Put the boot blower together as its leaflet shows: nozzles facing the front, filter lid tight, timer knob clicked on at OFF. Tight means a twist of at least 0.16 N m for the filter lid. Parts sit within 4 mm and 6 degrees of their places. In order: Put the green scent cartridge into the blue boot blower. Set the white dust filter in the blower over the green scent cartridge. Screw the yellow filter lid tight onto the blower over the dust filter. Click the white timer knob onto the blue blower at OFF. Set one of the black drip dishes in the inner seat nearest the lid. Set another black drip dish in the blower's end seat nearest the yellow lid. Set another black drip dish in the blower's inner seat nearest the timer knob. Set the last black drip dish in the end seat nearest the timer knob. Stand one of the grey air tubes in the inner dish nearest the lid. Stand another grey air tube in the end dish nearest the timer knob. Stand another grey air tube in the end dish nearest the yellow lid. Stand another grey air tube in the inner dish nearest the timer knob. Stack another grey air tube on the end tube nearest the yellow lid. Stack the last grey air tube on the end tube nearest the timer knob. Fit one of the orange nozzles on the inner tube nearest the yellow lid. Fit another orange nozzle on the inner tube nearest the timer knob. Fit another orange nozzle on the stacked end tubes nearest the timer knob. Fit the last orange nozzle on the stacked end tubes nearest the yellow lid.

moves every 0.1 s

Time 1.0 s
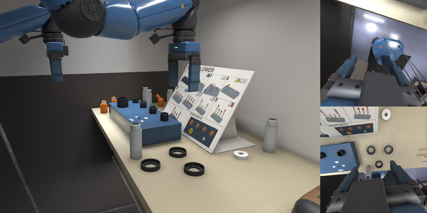C514 R518528421500600500547500412094e461482363 L408527460500600500547500412094e357491399

R498500499500500500470 L499500499500500500460
R497500495500499500500 L502502498500502500460
R495500488500498500500 L509505496500506500460
R493500480500496499500 L517508493500510500500
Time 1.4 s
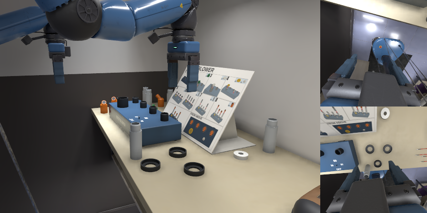C514 R517528418500600500549500413079e460483361 L411529459500600500541500409094e357491401

R490500473501494499500 L524510490500513500500
R487500464501492499500 L529512489500516499500
R484501456500491499500 L531512488500517499500
R483501453500490499500 L528511489500515499500
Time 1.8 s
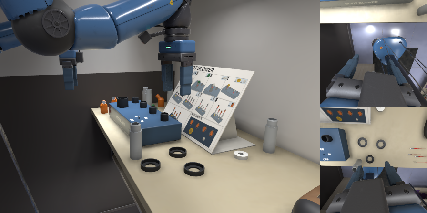C514 R511528401502600501560500420064e452490350 L424534455500600501519501402077e357493409

R483501452500490499500 L523509491499511500460
R483501453500490498500 L515506494499507500466
R483501453500490498500 L508504497
R484500455500491499500 L502502498500501499500
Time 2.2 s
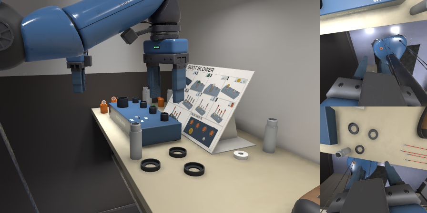C514 R504528381504600503572499430064e439495336 L431536453499600500510500400036e360494414

R485500460500492499500
R488501467499494499500
R491501475499496499500
R494501483500497500500 L499501500
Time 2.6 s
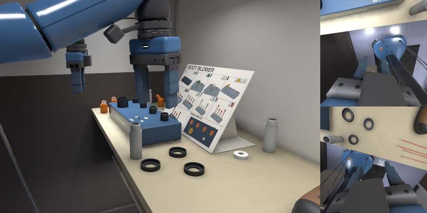C514 R499528368505600503577498437064e429496329 L431536452500600500509500400036e360494414

R496501491
R498501496
R498500498499500500500
hold
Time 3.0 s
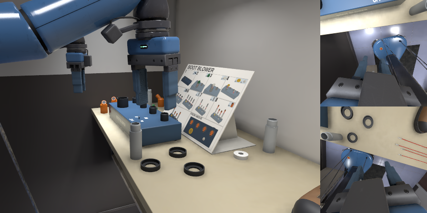C514 R499528366505600502578498437064e427496328 L431536452500600500509500400036e360494414

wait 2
R499501500
hold
R498501499 L498501499
R498501499
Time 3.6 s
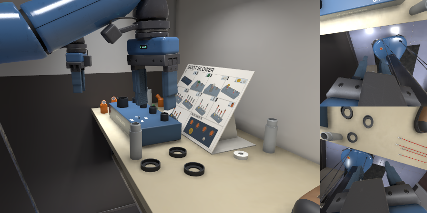C514 R499528366505600502578498437064e427496328 L430536452500600500509500400036e360494414

hold
hold
L499501499
B503502502
B507505505
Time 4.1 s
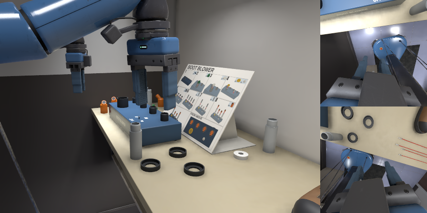C514 R499528367505600503578498438064e428496328 L430536453500600500510500400036e360494414

B511508507
B515511510
B520515513
B524518516
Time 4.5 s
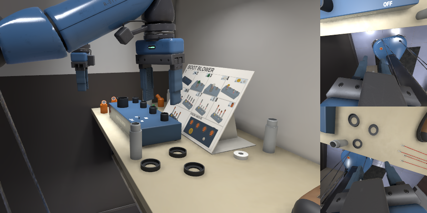C514 R502528377505600503580498440064e432496337 L431536461500600500513500401036e361494420

B526520518
B529522520
B532524522
B534526524
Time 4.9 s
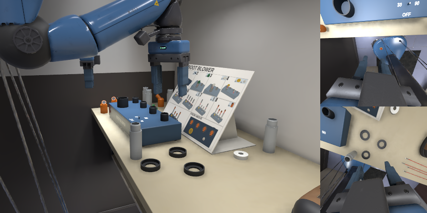C514 R508528399504600503583498445064e440496355 L432536479500600500519500402036e365494434

B536527525
B538528526
B538529527
B539530527
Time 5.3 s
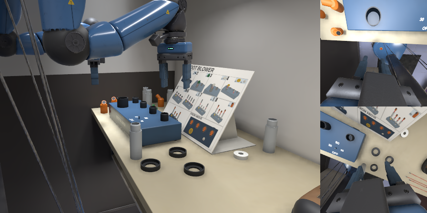C514 R514528432504600503588498453064e449496378 L431536504500600500528500404036e368494451

B539530526
B538529526
B537528526
B535527525
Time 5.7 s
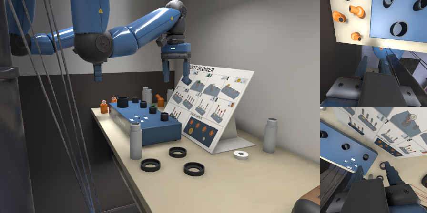C514 R516528462504600503592498460064e457496403 L428536527500600500535500406036e369494469

B534526523
B530524521
B527522520
B525519518
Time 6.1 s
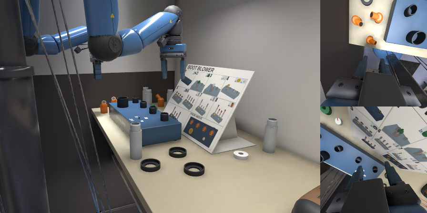C514 R515528485504600504594498466064e462496425 L423536544500600500541500409036e371495485

B523516515
B519513512
B515510510
B510507507
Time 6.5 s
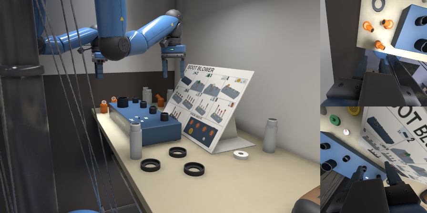C514 R516528500503600504595498469064e464496438 L422537555500600499544500410036e371495495

B505504504
hold
hold
hold
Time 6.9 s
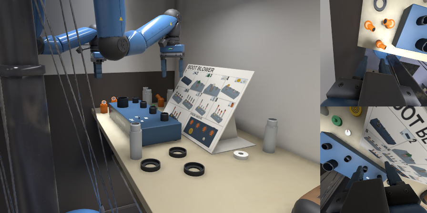C514 R515528500504600504595498470064e465496440 L420536555500600500545500411036e370495496

hold
hold
hold
hold
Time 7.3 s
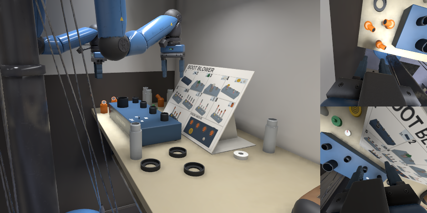C514 R516528500503600504595498470064e465496440 L421536556500600500545500411036e370495496

hold
hold
hold
L508502498500504500500
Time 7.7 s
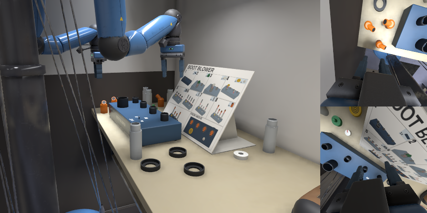C514 R515528500503600504595498470064e465496440 L421536555500600500544500410036e370495496

L516505497500508500500
L524508495500512500500
L532511494500516500500
L542513495500520500500
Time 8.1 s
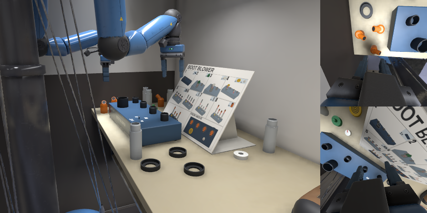C514 R515528500504600504595498470064e465496440 L433541553500600500524500403036e372495501

L549513496500523500500
L553512499500525499500
L554511502500526499500
L554509505500525499500
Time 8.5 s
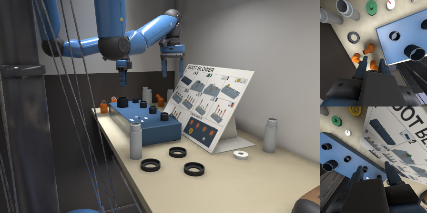C514 R515528500504600504595498470064e465496440 L457546553500600500486500401036e386496511

L553508508500525500500
L554508509500526500500
L553509509500525499500
L547513508500522499500
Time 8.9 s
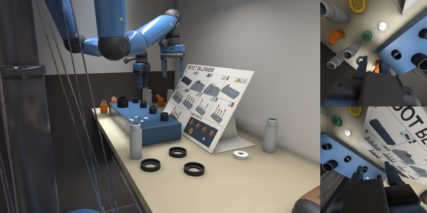C514 R515528500504600504595498470064e465496440 L480551556500600500450500413036e406492521

L540518507500518499500
L530522506500514499500
L521524504500511500500
L512524502500506500500
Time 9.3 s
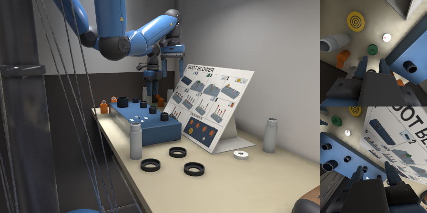C514 R516528500504600504595498470064e465496440 L492561558499600500434499425036e420485526

L505522501500502499500
L500516501
L499508501
L500503500
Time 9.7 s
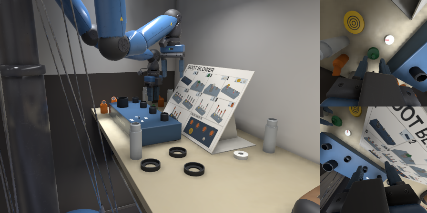C514 R515528500503600504595498470064e465496440 L493567558500600500433500426036e423483527

hold
hold
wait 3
L500499501
hold
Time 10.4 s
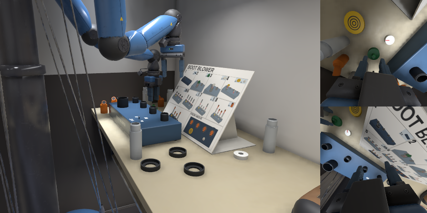C514 R515528500503600504595498470064e465496440 L493567559500600500433500425036e424483528

hold
hold
L500505500
L499510500
L499512500
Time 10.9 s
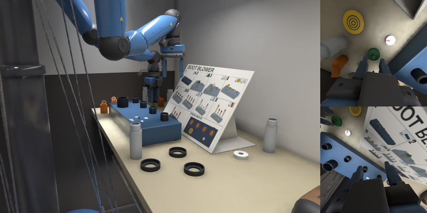C514 R515528500503600504595498470064e465496440 L493569559500600500433500425036e424483528

L500513500
L500512500
L500511500500500500473
L500508499
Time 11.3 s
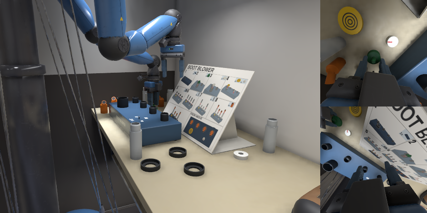C514 R515528500503600504595498470064e465496440 L493575559500600500433500425036e427481529

hold
L500500500
hold
hold
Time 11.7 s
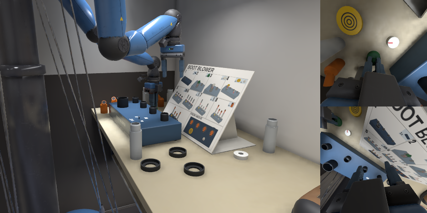C514 R515528500503600504595498470064e465496440 L493575559500600500433500425013e428480530

hold
hold
L500500500500500500506
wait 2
R506494499501500499500 L500493500
R512489498503500497500 L499484499
R515487492503499497500 L497476496
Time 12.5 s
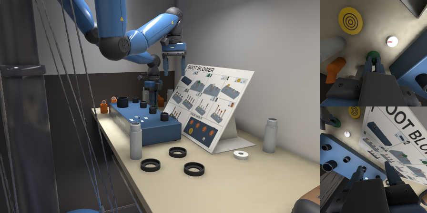C514 R518526500506600506595497470064e465496441 L493572559500600500433500425013e426482529

R517489484503498497500 L494471492500499500500
R519490475502497496500 L490464487500497500500
R520492467501495497500 L486459483500496500500
R516499458499494499500 L483459478500496500500
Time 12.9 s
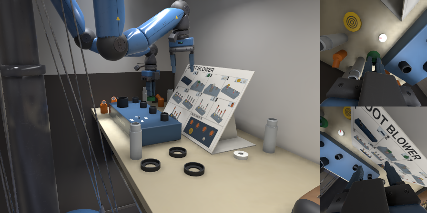C514 R526521489509599510597493475064e463496439 L489557554501600500436500423013e415488523

R512506451498493500500 L480461474500495500500
R510509448497492501500 L478464472500494501500
R509510446497492501500 L477467471499494501500
R508510446497492502500 L476475470499494500500
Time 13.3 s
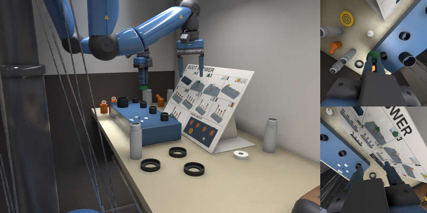C514 R531525467507599508599494486064e457496437 L479540542501600500443501418013e404493516

R508511447497491502500 L475484468500494500500
R509511447498491502500 L474494466500495501500
R509511447499492502500 L473502465499495501500
R509510446499492501500 L474508467499495500500
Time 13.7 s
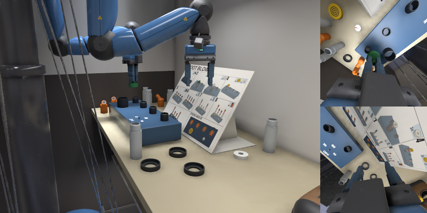C514 R535529444503600507600497499064e457496439 L468537527500600500450501414013e391496511

R509510446499492501500 L476512470500496500500
R509511447499492502500 L481511476500497500500
R510511448499491502500 L486508482499497500500
R512512454500491501500 L491505489
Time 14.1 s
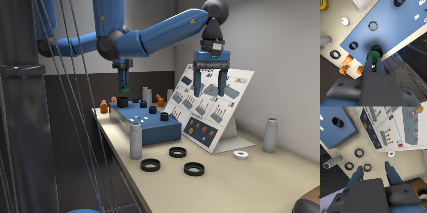C514 R539534420500600508599499512064e465496438 L459541516501600500455500411013e380496509

R515515462500492501500 L496503494
R519518475500492501500
R523521488500492500500
R527525502500492500500 L499500500
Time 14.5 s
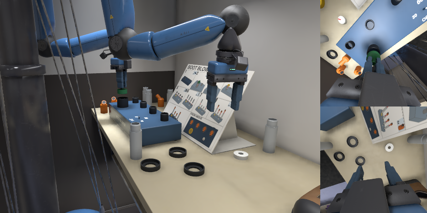C514 R547542409498600509597500525064e475495434 L458542515501600500455500411013e379496508

R530529513500492500500
R530532518500492500500 L500500500
R527536520500494499500
R523536517500496499500
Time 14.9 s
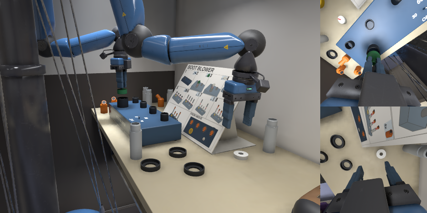C514 R559556415496600509593501536064e485493432 L458542515501600500455500411013e379496508

R518533513500497499500
R512528509500498499500
R507523505
R504515502
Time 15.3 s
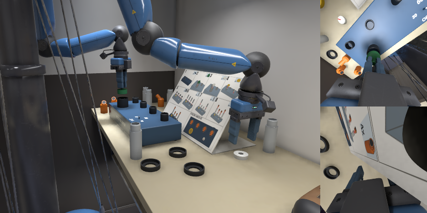C514 R565569419496600509592500539064e492491432 L458542515501600500455500411013e379496508

R501508501
R500503500
R500501500
hold
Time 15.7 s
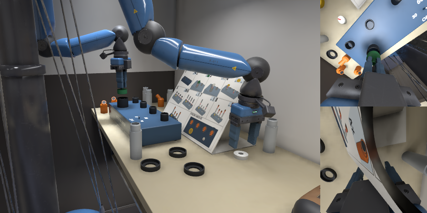C514 R566572420496600509592500539064e493491432 L458542515501600500455500411013e379496508

hold
hold
hold
R500499500
R500498500
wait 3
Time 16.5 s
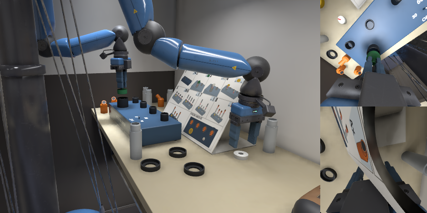C514 R566571420497600509592500539064e493491432 L458542515501600500455500411013e379496508

L500501500
L500503500
L500505500501500501500
L500506500
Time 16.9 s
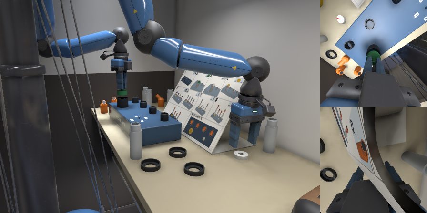C514 R566571420496600509592500539064e493491432 L458544515500600501455500411013e379496508

L501507500
L500508500
L499508500
L500507501
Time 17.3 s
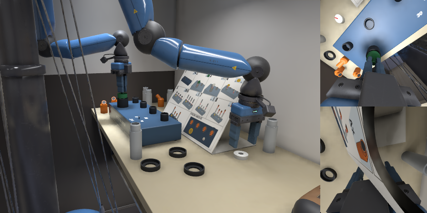C514 R566571420496600509592500539064e493491432 L458547515500600501455500411013e379496508

L500505501
L500503500
hold
hold
hold
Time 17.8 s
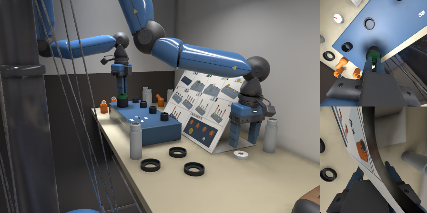C514 R566571420496600509592500539064e493491432 L458549515500600501455500411013e379496508

L500503500
L500506500
L500509500
L499512500
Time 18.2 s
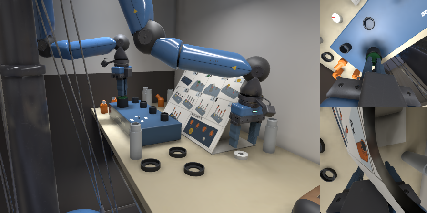C514 R566571420496600509592500539064e493491432 L458551515500600501455500411013e379496508

L499514500
L500513500
L500510500
L500507500
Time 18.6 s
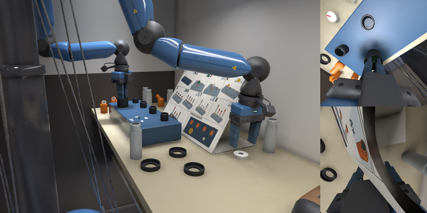C514 R566571420496600509592500539064e493491432 L458557515500600501455500411013e379496508

hold
L500501500
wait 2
R500506500 L500500500500500500510
R500511501 L500500500500500500505
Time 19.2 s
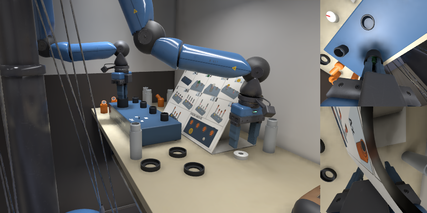C514 R566572420496600509592500539064e494491432 L458558515500600501455500411013e379496508

R500513501
R499513500500500501500
R499513500
R500511500500500500476
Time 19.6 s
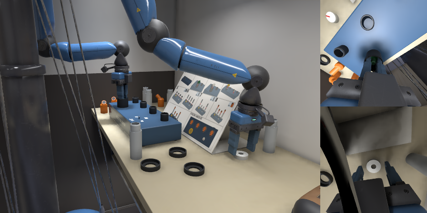C514 R566578420495599509592501539064e496490431 L458558515500600500454500411017e379496508

R499508500
hold
R500500500
R500500500
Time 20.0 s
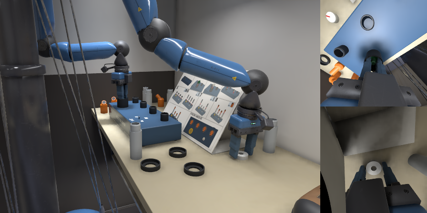C514 R566581420496599509592501539044e497489431 L458558515500600500454500411017e379496508

hold
hold
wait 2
R502492499 L500499500
R504484498 L500497500
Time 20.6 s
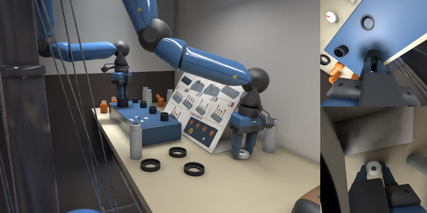C514 R566578420496600509592500539044e497489431 L458558515500600500454500411017e378496508

R505474497 L500494500
R505467495 L500491500
R501462492 L500484500
R494460489 L500477501
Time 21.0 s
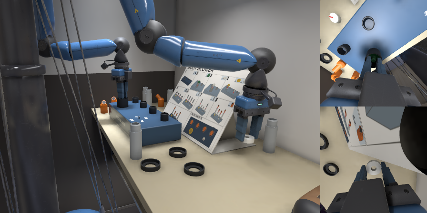C514 R567563417496600509592500539044e494490431 L458553515500600500455500411018e378496508

R485464486 L500475507500499500500
R476469484 L500477513
R468476487 L502478522500498500500
R463483491 L504480530500497500536
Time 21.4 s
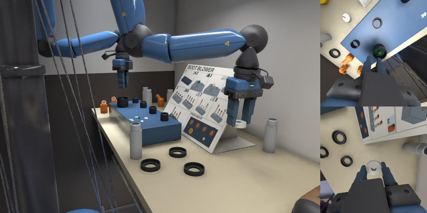C514 R556551411496600509592500538044e485493432 L459542522500600500457500410018e380496508

R464487501 L505485540500496500500
R469488513 L506491547500495500500
R475489527500501501500 L506495551500495500500
R480491538 L506496552500496500500
